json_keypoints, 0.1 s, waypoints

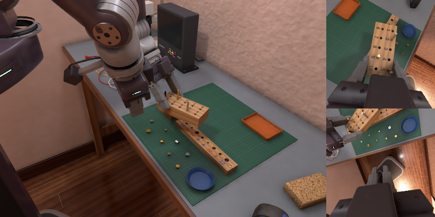R 398 163 229, -9 32 -94, 73 -62 -28, 15. L 409 362 118, 57 -14 -81, -24 -97 0, 59. Camera 617 -199 549, -31 73 -61, 92 39 1
{"right": {"points": [409.0, 124.5, 342.3, 385.8, 173.7, 234.0, 411.1, 152.1, 224.3]}, "left": {"points": [340.8, 379.1, 215.8, 399.4, 323.9, 118.3, 418.4, 401.0, 118.5]}}

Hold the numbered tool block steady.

{"right": {"points": [419.5, 162.2, 326.1, 391.6, 206.4, 216.7, 425.2, 200.3, 211.1]}, "left": {"points": [327.9, 330.1, 217.0, 373.0, 266.3, 119.5, 406.0, 327.4, 119.5]}}
